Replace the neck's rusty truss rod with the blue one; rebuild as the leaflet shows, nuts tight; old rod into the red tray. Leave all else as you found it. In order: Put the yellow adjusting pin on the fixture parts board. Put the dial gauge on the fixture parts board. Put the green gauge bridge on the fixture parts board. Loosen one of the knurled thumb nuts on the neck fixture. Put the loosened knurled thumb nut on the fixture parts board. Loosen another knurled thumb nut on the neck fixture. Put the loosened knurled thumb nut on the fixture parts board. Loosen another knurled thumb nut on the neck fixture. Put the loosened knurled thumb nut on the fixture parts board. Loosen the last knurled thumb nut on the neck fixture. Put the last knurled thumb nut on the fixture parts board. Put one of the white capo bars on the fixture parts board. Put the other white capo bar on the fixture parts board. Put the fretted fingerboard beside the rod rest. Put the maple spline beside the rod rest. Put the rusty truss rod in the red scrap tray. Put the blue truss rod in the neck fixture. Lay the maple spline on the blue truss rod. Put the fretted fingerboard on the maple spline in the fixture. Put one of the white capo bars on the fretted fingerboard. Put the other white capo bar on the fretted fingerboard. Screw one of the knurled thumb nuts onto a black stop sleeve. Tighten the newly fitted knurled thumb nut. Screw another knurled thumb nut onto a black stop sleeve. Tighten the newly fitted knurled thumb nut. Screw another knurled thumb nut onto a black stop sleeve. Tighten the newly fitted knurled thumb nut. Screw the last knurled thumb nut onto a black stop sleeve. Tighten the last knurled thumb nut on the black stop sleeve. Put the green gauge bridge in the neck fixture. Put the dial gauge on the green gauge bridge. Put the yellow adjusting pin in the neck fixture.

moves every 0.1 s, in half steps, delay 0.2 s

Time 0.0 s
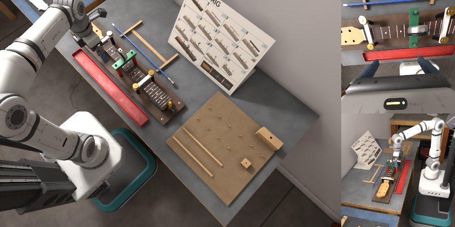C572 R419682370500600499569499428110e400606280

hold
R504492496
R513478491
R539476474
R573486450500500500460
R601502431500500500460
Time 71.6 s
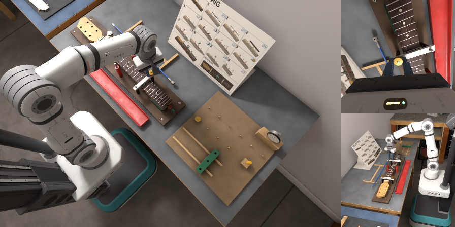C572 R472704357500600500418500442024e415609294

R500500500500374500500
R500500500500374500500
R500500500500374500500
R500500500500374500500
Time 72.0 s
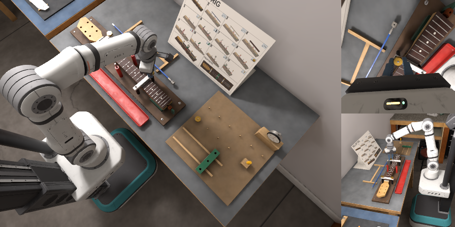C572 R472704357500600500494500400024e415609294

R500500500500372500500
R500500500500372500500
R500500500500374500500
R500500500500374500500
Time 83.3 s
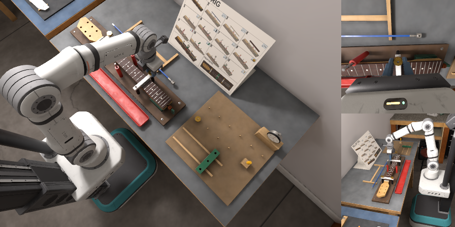C572 R472704357500600499580500441025e415609294

R500500500500374500500
R500500500500374500500
R500500500500374500500
R500500500500374500500
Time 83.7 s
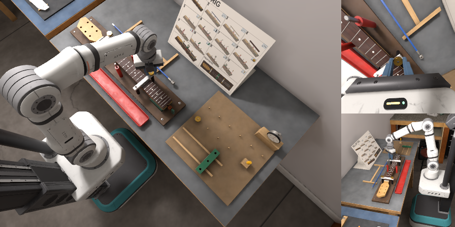C572 R473704357500600500597500526025e415609294

R500500500500372500500
R500500500500372500500
R500500500500374500500
R500500500500374500500
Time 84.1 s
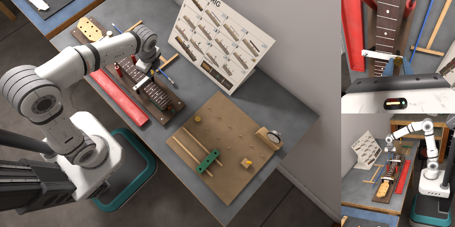C572 R473704357499600500540501592025e415609294

R500498500500382500510
R500500500500420500507
R500500500500474500500
R500500500500542500500
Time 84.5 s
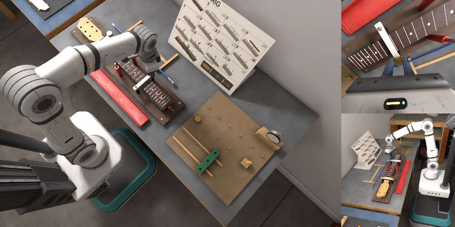C572 R473704357499600499455500589025e415609294

R500498500500594500500
R500498500500620500500
R500500500500626500500
R500500500500628500500
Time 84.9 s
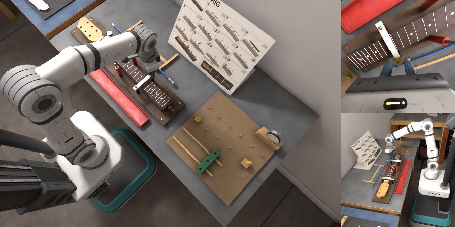C572 R473704357499600499471500596032e415609294

R500500500500628500500
R500500500500626500500
R500500500500626500500
R498500500498626500500
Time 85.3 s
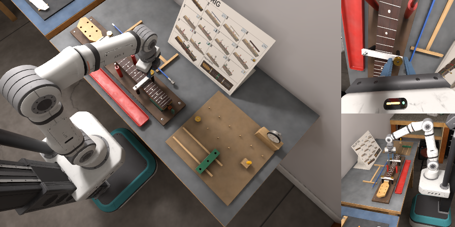C572 R473704357500600500557500582032e415609294

R498498500498626500500
R500500500500626500500
R502500500500626500500
R500500498500628500500
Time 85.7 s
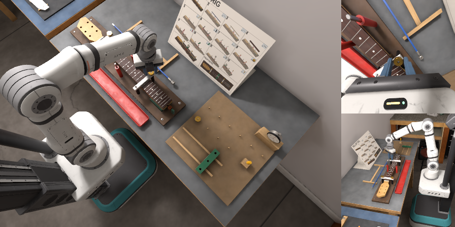C572 R472704357500600499600500507032e415609294

R500500500500628500500
R500500500500626500500
R500500500500626500500
R500500500500626500500
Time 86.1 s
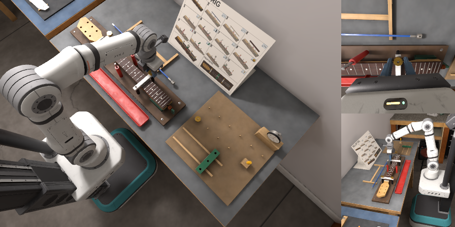C572 R472704357500600499567499426032e415609294

R500498500500626500500
R500498500500626500500
R500500500500626500500
R498500500500626500500
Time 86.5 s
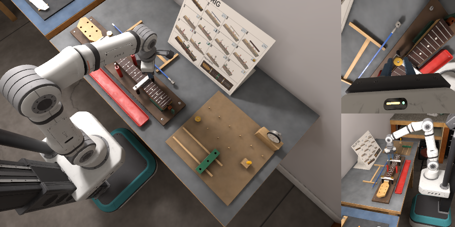C572 R473704357500600499485499401032e415609294

R500500500500628500500
R500500500500628500500
R500500500500618498468
R500500500500578498500
